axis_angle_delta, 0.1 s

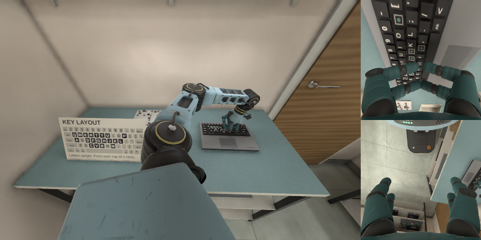R 286 -7 1236, 0 0 -100, 0 100 0, 112, tips 19 -66 131, 19 66 131, -19 66 131, -19 -66 131. L 445 506 849, -28 4 -96, -16 -99 1, 5, tips 19 10 110, 19 -11 109, -19 -6 108, -19 6 108. Base. Head 77 42. Camera 72 83 1375, 16 72 -68, 98 -22 0

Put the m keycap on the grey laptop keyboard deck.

right position: -0.1 0.0 0.0
left position: 1.3 -0.1 -1.1; rotation: 0.13 -0.11 -0.99 5.4; gripper: 0.0; thumb: 0.0 -0.4 -0.2; index: 0.0 0.6 -0.4; middle: 0.0 0.3 -0.2; ring: 0.0 -0.3 -0.2
base: 0.0 0.0 0.0
head: -0.1 0.0
